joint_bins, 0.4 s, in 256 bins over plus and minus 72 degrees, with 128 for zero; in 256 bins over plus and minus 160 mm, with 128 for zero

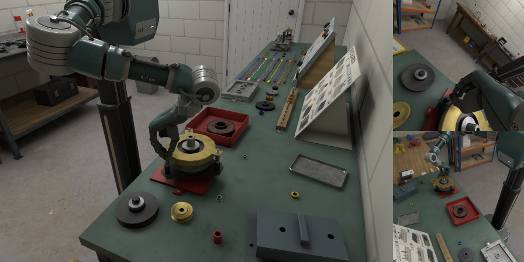R joints 74 65 -94 96 97 -105 -154, 381 -345 122, 0 0 -100, -99 -11 0, 5, tips 15 37 124, 24 56 125, 6 58 125, -9 40 62, -21 39 56. Torso joints 826. Base. Camera 713 -848 534, -37 78 -51, 91 42 -2

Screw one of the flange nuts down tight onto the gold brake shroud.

120 143 136 121 159 157 183 0 128 125 129 128 129 128 128 128 128 128 128 126 127 129 126 128 128 128 128
